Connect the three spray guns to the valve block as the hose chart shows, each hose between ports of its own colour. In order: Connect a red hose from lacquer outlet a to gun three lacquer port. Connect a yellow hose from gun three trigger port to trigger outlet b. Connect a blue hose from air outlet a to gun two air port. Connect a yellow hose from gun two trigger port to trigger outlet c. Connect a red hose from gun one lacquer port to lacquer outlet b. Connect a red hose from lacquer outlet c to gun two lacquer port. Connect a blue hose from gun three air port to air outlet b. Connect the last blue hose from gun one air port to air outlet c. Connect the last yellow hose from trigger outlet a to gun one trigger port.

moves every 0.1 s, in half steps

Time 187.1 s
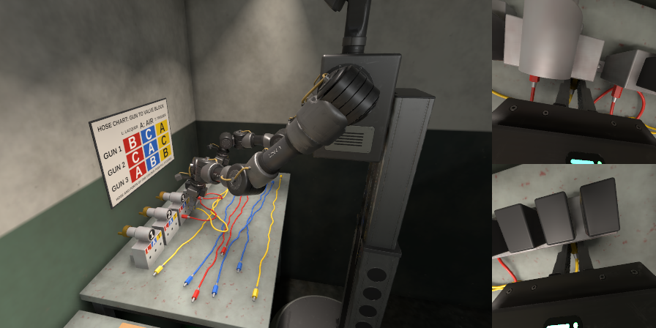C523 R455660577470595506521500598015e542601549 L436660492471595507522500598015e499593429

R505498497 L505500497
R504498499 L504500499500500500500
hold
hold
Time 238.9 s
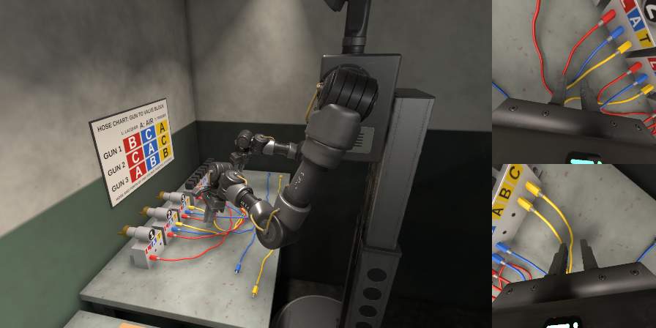C523 R486652569481595525581500559025e572615543 L460652452472595491454495589025e521614395

R615506561500558500500 L579508396502444499500e552514415
R617508562500558500500 L580510399502444499500e554510416
R615510561500558500500 L578510398502446499500e554504416
R613510561499556498500 L578510400502446499500e554498416
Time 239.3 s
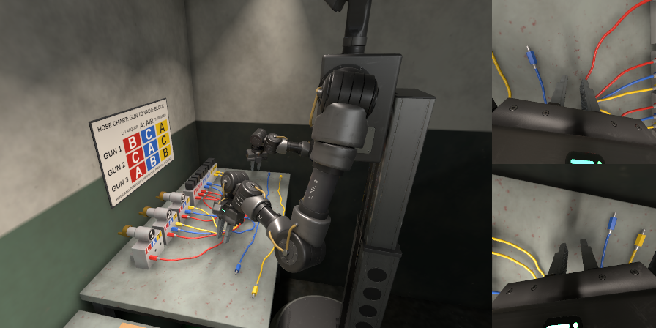C523 R513654583494595531599501517025e589615549 L478654428478596482421493561025e532616377

R604508556499558498500e560494516 L572510405502444499500e553494422
R595508551501556498500 L567508416501444498500e547490433
R570506538501546498500 L548506437501456498500e536492455
R546504526501534498500 L532504457500468500500
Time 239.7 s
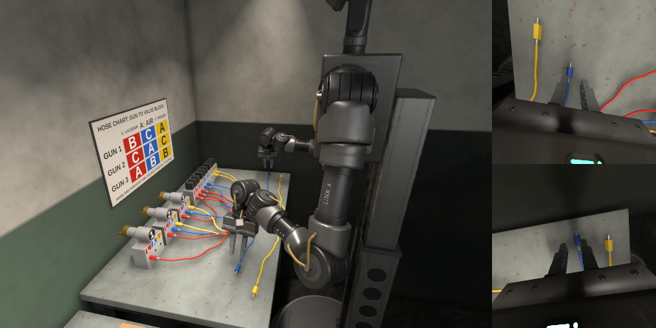C523 R529655592505595530599500484025e599614552 L490655414485596478406493533025e542615364

R521502513500518500500 L515502479500482500500
L504502493
hold
R499500498
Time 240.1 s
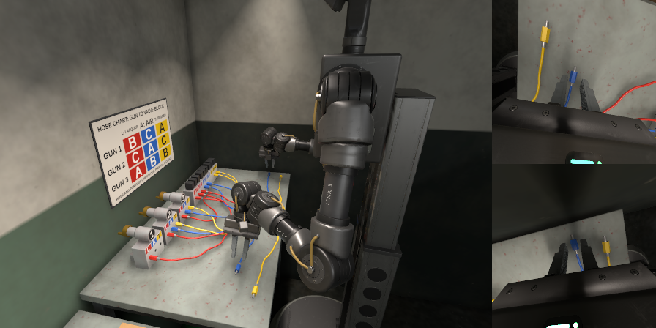C523 R532655593507595530597501476025e600613553 L491655411487596477403493525025e543614362

R499502498 L500502500
R497516497500496500500 L500514500
R495532496500494500500 L498530501
R493548494500494500500 L496548501
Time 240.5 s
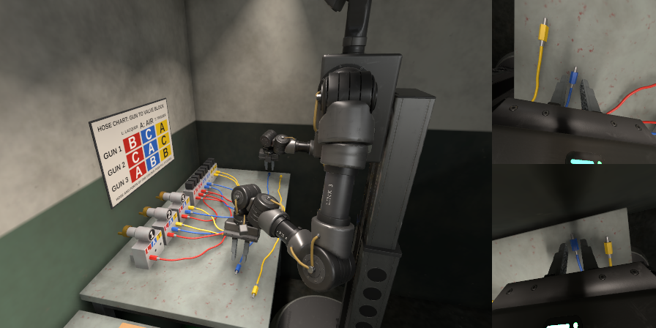C523 R531660593506595530598500478025e600614551 L491660411487596477403493525025e544615362

R493554494500494500500 L496554501
R497546497 L496546499
R500530500 L498530499
R500514500 L500514500
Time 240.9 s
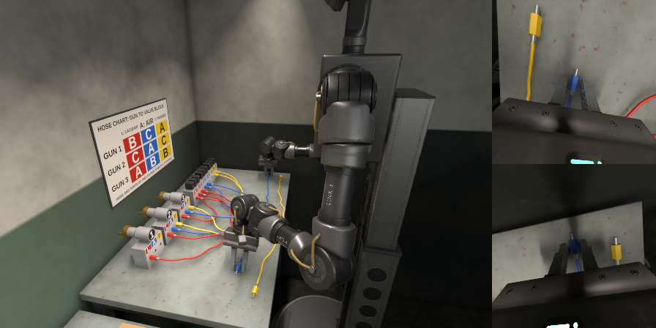C523 R531668592506595530598500481024e599615547 L490668411487596477403493525025e545615363

hold
R500504500500500500475 L499504502500500500476
hold
hold
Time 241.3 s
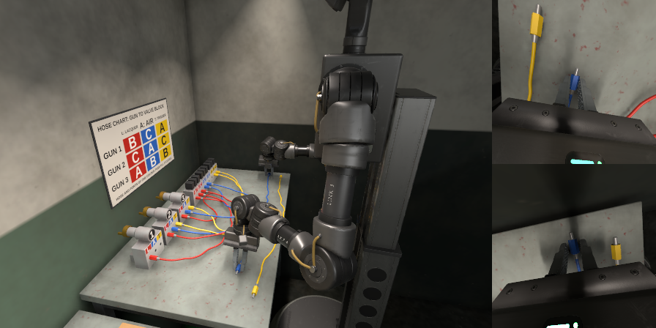C523 R531668592506595530598500481016e599615548 L491668411487596477403494525015e545615363

hold
hold
hold
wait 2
R490484497500492500500 L493488502500506500500
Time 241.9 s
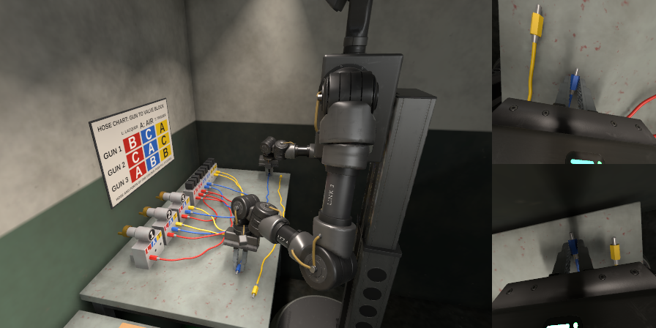C523 R531668592506595530598500481015e599615548 L491668411487596477404494526015e545615363

R486462492500482500500 L490470505500516500500
R477432485500466500500 L485444508500532500500
R464418473500452500500 L481430509498548499500
R435438460500444500500 L453438511498556499500
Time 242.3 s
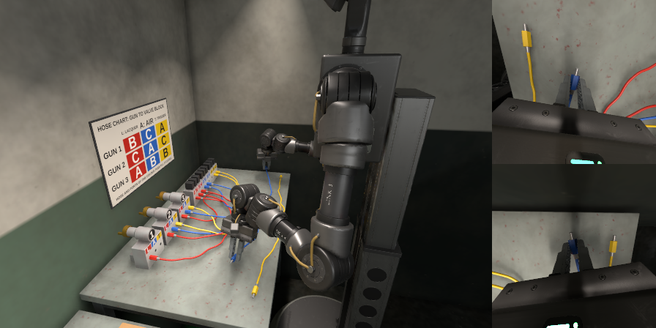C523 R526656589499595531600500503015e599615549 L488658413483596479411494545015e544615363

R405472447500442500500 L423458515496556499500
R384494442500442500500 L399480518497556497500
R380500441500442500500 L390494519496558499500
R384500440500442500500 L392500518498558499500
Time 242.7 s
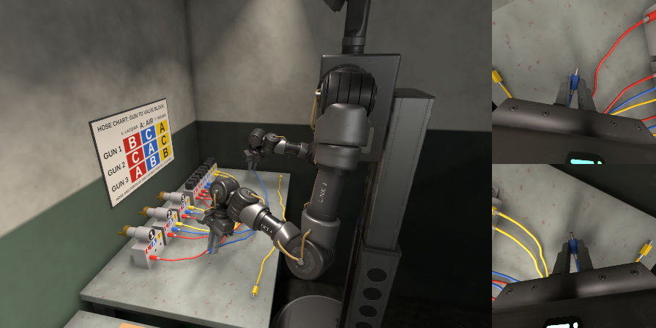C523 R501653576486595528588499548015e586616545 L466653417477596487440497580015e538617373

R387498439499440502500 L393498516498558499500
R387498439499440502500 L394498514498558499500
R385500439499442502500 L391500516498558501500
R384500440500442500500 L390504517498558501500
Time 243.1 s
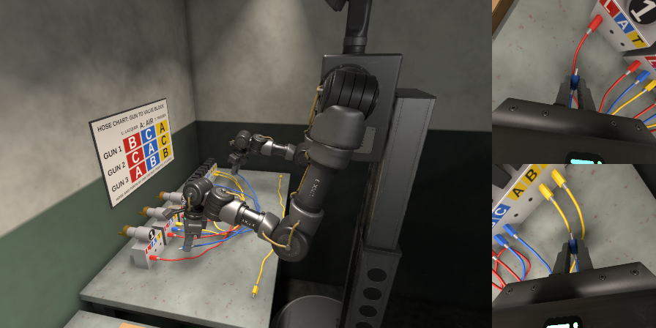C523 R478652564475595519561500580015e568616537 L445653420474596496478498597015e529617389

R387502444500442500500 L395508517498558499500
R397516459500442500500 L412520514498558499500
R414532474499446502500 L436534512498554499500
R440536491498462501500 L460534509498536501500
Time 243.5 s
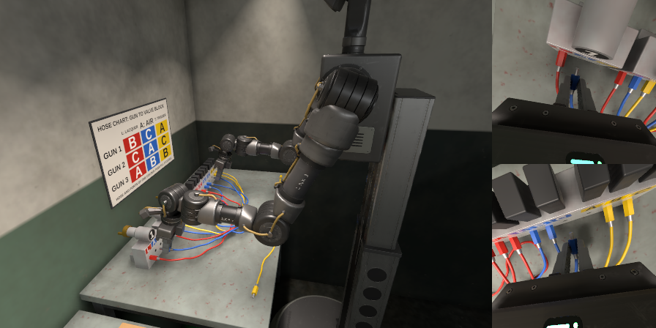C523 R458657556470595508525500597015e551610533 L428658423475597505516499599015e517612399

R468532501499482502500 L478526504499516502500
R488520505 L491514502499506502500
L498504499
R501498502500500500500
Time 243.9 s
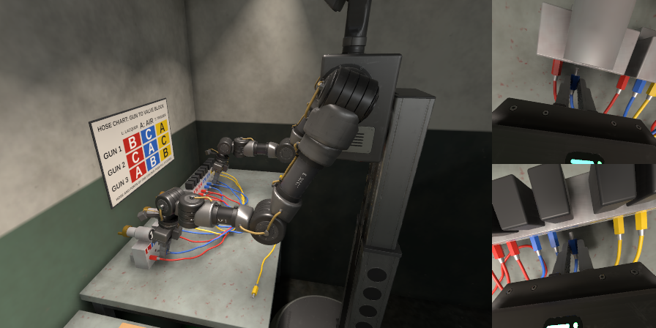C523 R455660556469595507521500598015e547608534 L426660423475597505521500598015e514611399

hold
hold
hold
R498500499 L498500501
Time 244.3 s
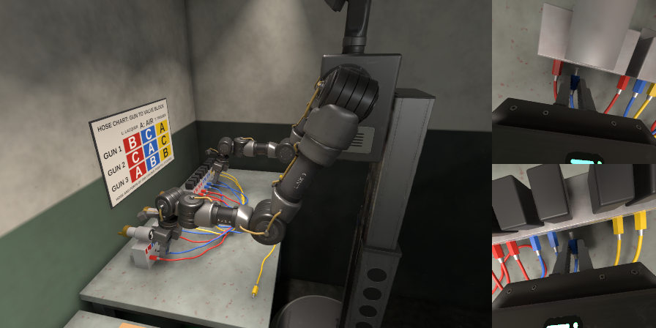C523 R455660557470595506521500598015e547608534 L426660423475597505520500598015e514611399

R498500501
R498500501
hold
hold
R498500499
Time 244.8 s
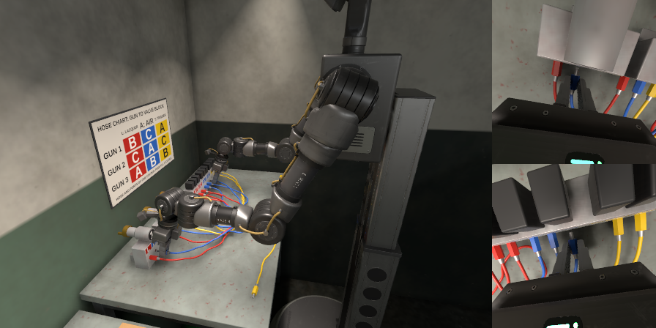C523 R455660557470595506521500598015e546608534 L426660424475597505520500598015e514611399

R496500501 L498498501500502500500
R494500500 L494498500
R491500502 L491498502
R487500502 L487500502
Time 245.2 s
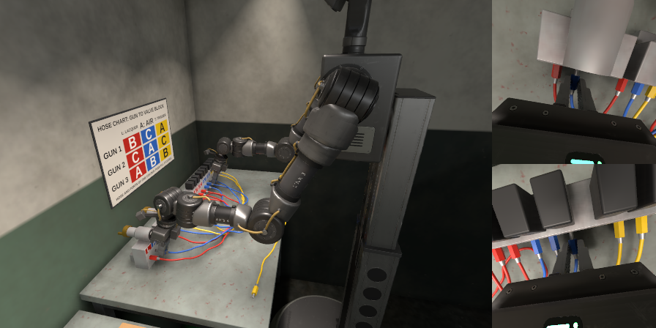C523 R453660557470595506521500598015e545607534 L425660424475597506521500598015e513611399

R482498505 L482500505
R477500506 L478500504
R473500507 L474500505
R469500507 L469500505
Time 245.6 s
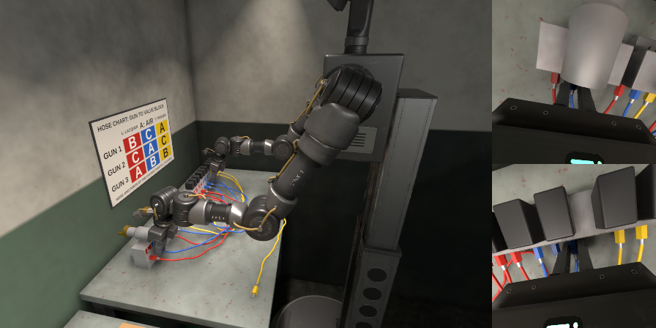C523 R451660557471595506521500598015e542605535 L423660424476597505521500598015e509609400

R464500508 L465500506
R469500507 L467502507
R472500504 L476502503
R482500503 L485500502
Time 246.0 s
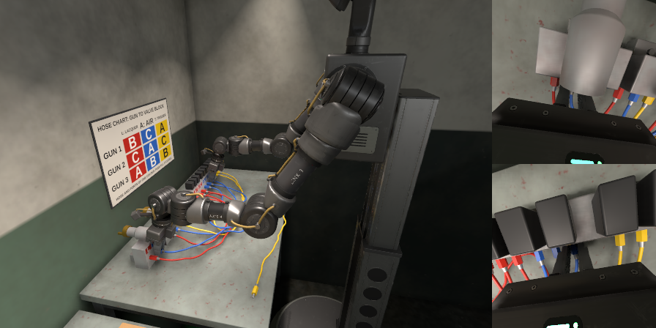C523 R450660557472596506521500598015e539603536 L421660425477597505521500598015e507607400

R492500500 L494500500
R498500499 L501500498
R502500499 L505500497
R502500499 L505500497
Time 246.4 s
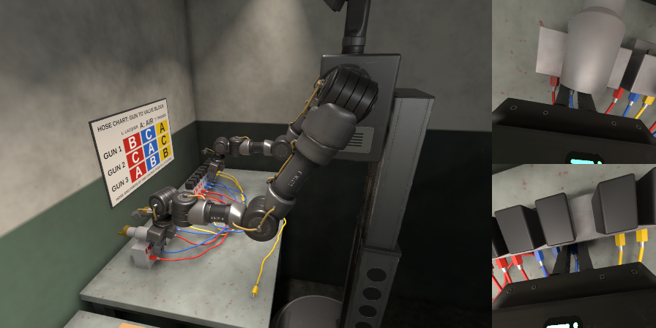C523 R450660557470595506521500598015e542605535 L421660425475597506521500598015e510609400

L505500497
hold
R502498499 L504500499
hold
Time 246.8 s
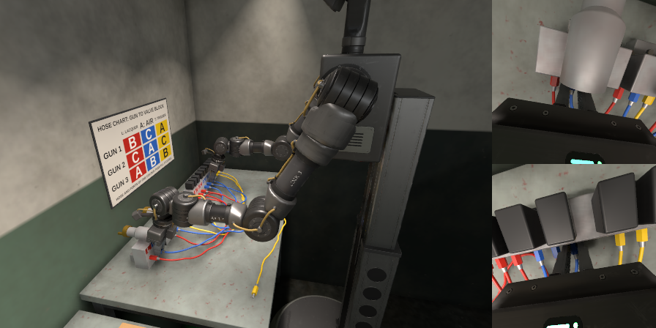C523 R450660557470595507521500598015e542605535 L421660425474597506521500598015e510609400

R502498499500500500510 L505500497501500498510
R500498500 L502500499
R498498499 L500500500
hold
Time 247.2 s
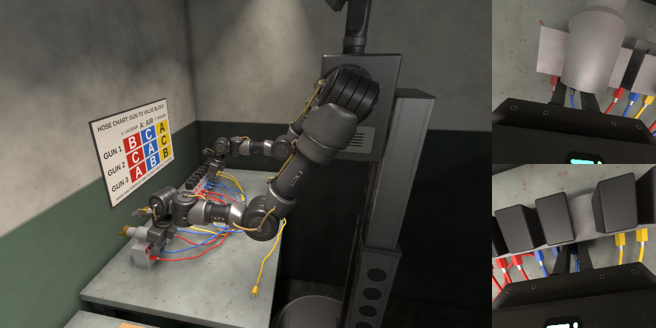C523 R450660557470595507521500598015e542605535 L422660424475597506521499598025e510609400

hold
R498500499
hold
R500500500
hold
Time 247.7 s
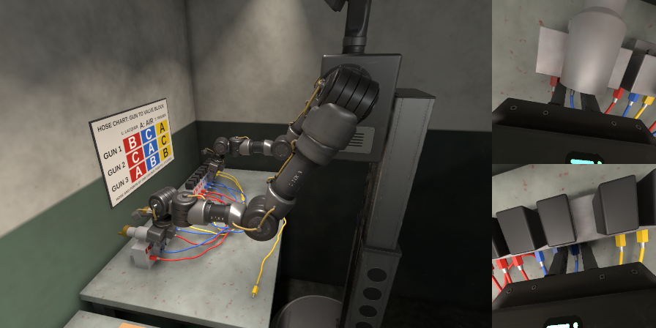C523 R450660557470595507521500598025e542605535 L421660425475597506521499598025e509609400

L500500500
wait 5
L502498499
hold
L502500501
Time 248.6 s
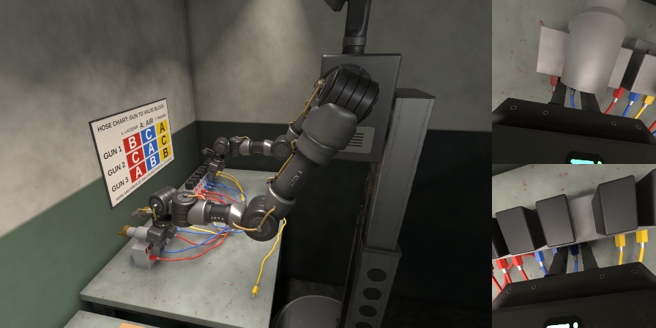C523 R450660558470595507521500598025e542605535 L422660424475597506521499598025e510609400

hold
hold
R509478498498506499500 L504482499500494500500
R521458500498514499500 L516464494502486501500
R554456508496530501500 L545458482504470501500
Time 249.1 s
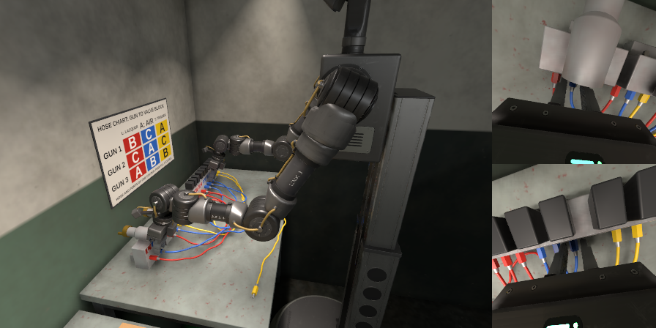C523 R451656557470595507525501597025e543606534 L423657424475597505517499599025e511610401

R592468521494546500500 L576468468504456499500
R620484532494556500500 L599484461504448499500
R629494536494558500500 L612496454502446499500
R633504537494558498500 L617506451503444497500
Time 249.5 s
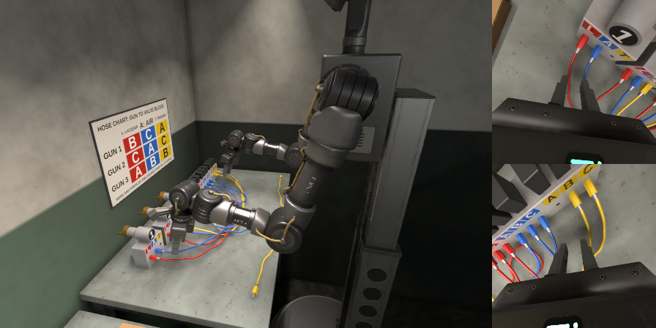C523 R470652562472595512553504584025e561614532 L438652418474597501488496599025e527617394

R633504537495558496500 L615508451503444497500e590520435
R633506537497558495500 L615508449501444496500e584510427
R633506537499556496500 L615506449499446498500e577500417
R635508538500558494500 L617506449497446497500e570492410
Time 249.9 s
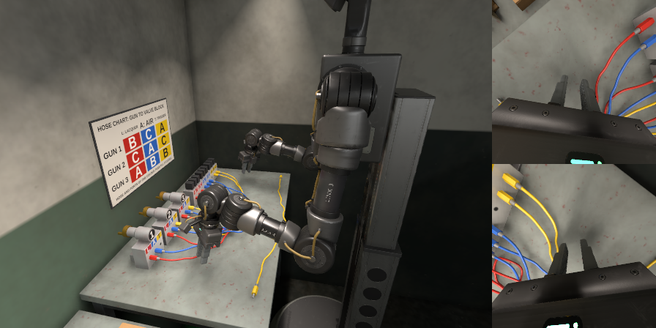C523 R500652570482596520585505552025e582618536 L464653407477597491447495584025e545619379

R633508536502558494500 L617506449495446496500e563484408
R631508535504556495500e604490529 L615506451494446498500e557476408
R631510535504556495500e603484526 L613508450494444500500
R624510533506556495500e593480530 L606508452492444500500
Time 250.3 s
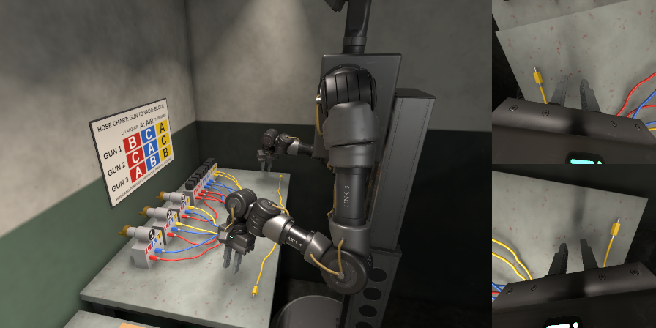C523 R528654577494596526599502514025e604617541 L488655396484597480419498558025e557614360

R610508531506556495500e582476533 L594506459492448500500
R583506523505546497500 L569504471494456500500
R554504516505532497500 L546502480494468500500
R525502507502518499500 L521502492496482499500
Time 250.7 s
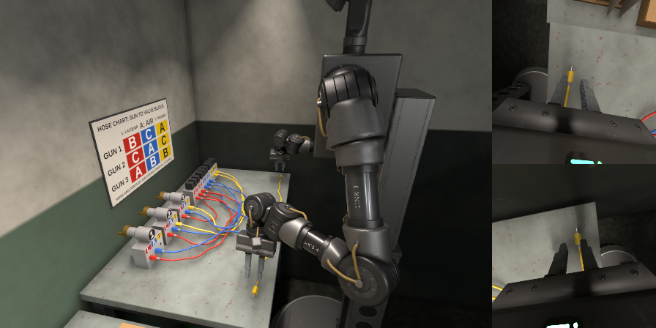C523 R546655582505595530598501482025e617612547 L503655390490595471405499530025e562610350

hold
hold
hold
R502516501 L501516498
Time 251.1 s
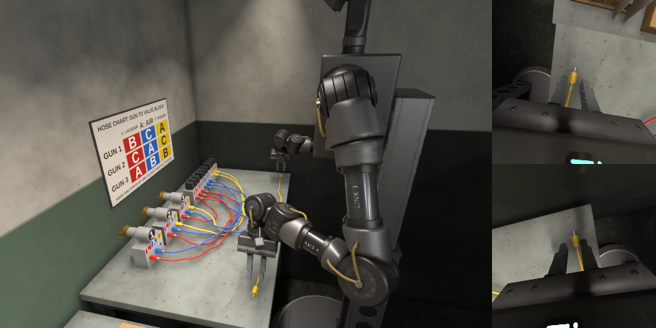C523 R547655582506595530598501479025e618612547 L504655390492595470404500527025e562610350

R501532502 L498532499
R499548502500502500500 L498548499
R498554501 L498554499
R500546500 L500546500
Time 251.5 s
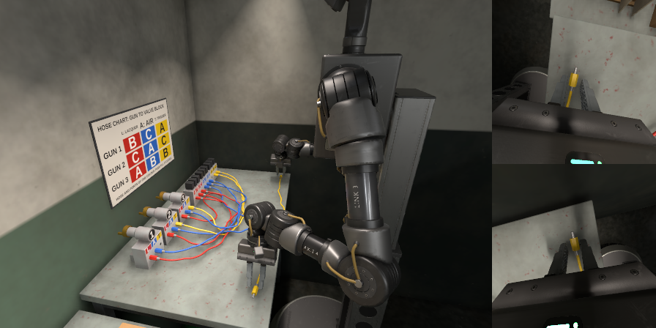C523 R547664583507595530597500478025e617613544 L504664390492595470404500527025e562610350

R500530500 L500530500
R501516498 L500514500
hold
hold
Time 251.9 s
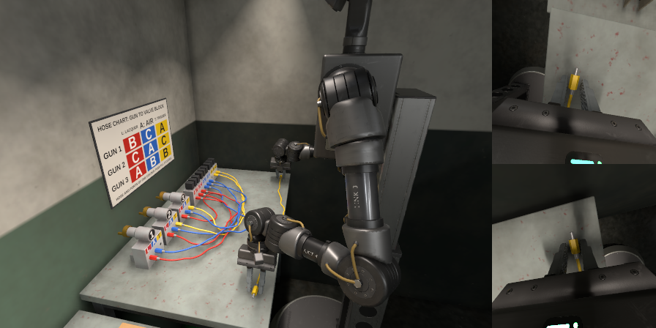C523 R547668583506595530597501478024e617613543 L504668389492595470404500527024e562610350

R500504500500500500476 L500504500500500500476
hold
R500506500
R496506501 L500504500
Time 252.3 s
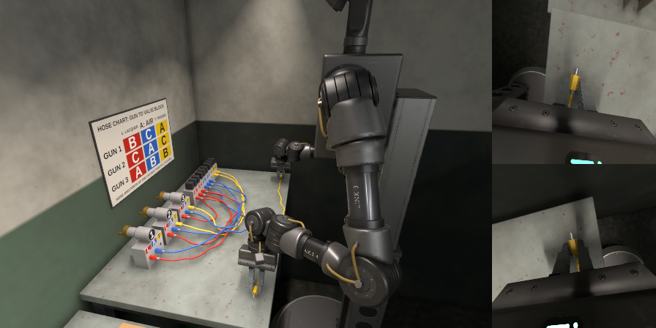C523 R547668583507595530597500478015e617613544 L504668389491595470404500527015e562610350

hold
hold
R490484497500492500500 L495484503500506500500
R483458493502482501500 L489460509498516499500
